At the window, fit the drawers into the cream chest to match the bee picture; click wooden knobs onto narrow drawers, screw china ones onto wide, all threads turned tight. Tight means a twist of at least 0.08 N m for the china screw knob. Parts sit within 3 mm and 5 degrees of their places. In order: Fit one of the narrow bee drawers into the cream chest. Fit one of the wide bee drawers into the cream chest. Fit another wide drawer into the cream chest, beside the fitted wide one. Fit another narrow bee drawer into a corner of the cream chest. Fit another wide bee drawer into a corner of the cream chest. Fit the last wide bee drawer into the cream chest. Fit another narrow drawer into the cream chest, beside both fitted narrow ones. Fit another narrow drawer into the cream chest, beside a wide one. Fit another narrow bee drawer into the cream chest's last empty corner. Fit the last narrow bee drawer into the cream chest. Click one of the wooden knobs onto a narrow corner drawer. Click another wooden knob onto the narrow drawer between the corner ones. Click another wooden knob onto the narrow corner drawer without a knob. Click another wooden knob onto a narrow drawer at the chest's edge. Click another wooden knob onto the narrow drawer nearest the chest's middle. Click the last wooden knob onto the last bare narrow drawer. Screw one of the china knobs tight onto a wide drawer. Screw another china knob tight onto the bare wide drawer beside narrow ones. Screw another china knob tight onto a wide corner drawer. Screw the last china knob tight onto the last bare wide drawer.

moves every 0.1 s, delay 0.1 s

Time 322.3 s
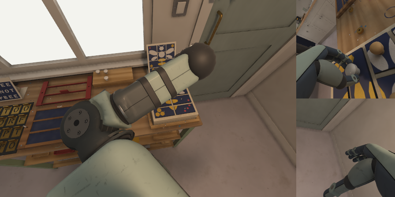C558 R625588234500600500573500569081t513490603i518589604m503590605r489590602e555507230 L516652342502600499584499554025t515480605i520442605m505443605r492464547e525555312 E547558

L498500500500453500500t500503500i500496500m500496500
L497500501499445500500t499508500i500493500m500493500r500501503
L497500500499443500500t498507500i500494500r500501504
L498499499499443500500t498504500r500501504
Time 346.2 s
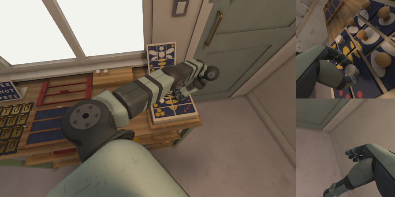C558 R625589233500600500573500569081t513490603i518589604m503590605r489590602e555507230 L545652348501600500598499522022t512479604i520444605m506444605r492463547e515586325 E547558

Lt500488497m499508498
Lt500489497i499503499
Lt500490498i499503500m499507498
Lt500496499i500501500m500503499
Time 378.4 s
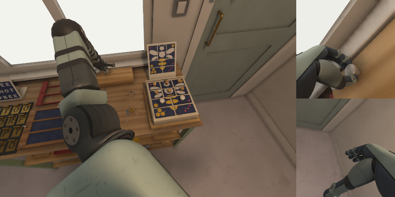C558 R625588233500600500573500569081t513490603i518589604m503590605r489590602e556507229 L424661409500600500523500403022t513479604i520444605m505443605r492466550e436556343 E547558

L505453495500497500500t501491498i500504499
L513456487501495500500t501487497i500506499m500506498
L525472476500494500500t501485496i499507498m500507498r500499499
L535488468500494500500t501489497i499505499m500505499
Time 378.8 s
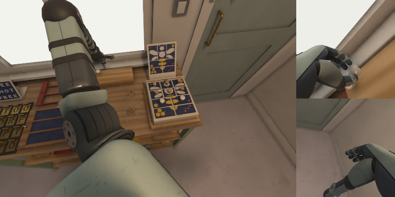C558 R625588233500600500573500569081t513490603i518589604m503590605r489590602e556507229 L426645407500600501526501403015t513473603i520446604m505446604r492465548e440541340 E547558

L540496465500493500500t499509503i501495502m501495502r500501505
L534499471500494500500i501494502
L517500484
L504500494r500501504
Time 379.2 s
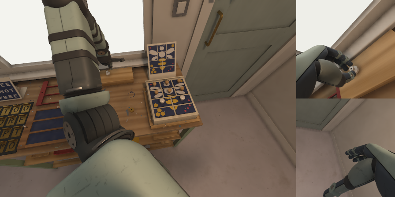C558 R625588234500600500573500569081t513490603i518589604m503590605r489590602e555507230 L441642395500600501535501406014t513473604i520446605m505446605r492466551e449532337 E547558

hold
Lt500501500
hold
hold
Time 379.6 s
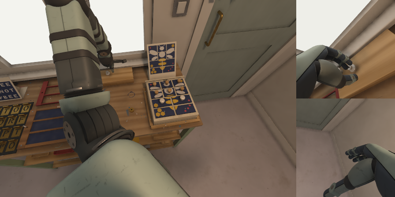C558 R625588234500600500573500569081t513490603i518589604m503590605r489590602e555507230 L442642393500600500535500406020t513477605i520444605m505444605r492467555e450532337 E547558

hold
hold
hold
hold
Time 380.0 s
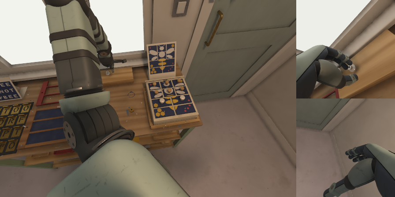C558 R625588234500600500573500569081t513490603i518589604m503590605r489590602e555507230 L442642393500600500535500406021t513477605i520444605m505444605r492467555e449532337 E547558

hold
Lt500503501i500496501m500502499
Lt499512502i498485502m499512490
Lt500524501i496475501m499520474
Lt500528498i496473498m499515468
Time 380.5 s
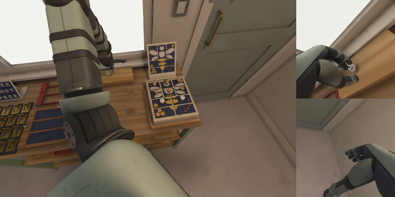C558 R625588234500600500573500569081t513490603i518589604m503590605r489590602e555507230 L442642393500600500535500406028t512484606i519434607m505452599r492467555e449532337 E547558

Lt501522496i495482496m501507473
Lt500512497i496491497m501501482
hold
hold
